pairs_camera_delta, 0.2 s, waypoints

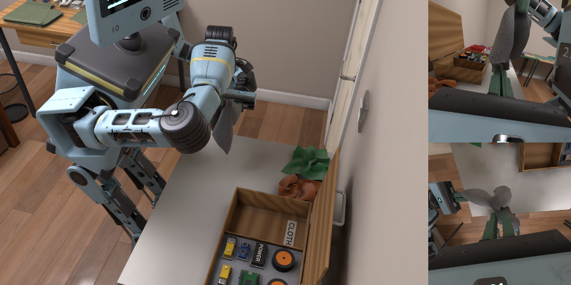R 19 -134 1225, 2 72 69, -15 69 -71, 12. L 68 -94 1380, -28 66 -69, -96 -18 22, 2. Base. Camera 1096, -2 -73 -69

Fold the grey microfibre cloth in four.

R: position x=-5 y=+17 z=+2 rotation rx=-0.1 ry=-4.8 rz=-4.5 grip=-5 | L: position x=+1 y=-46 z=-8 rotation rx=+22.7 ry=+4.1 rz=-5.2 grip=-2 | base forward=+0 left=+0 turn_left=+0.0
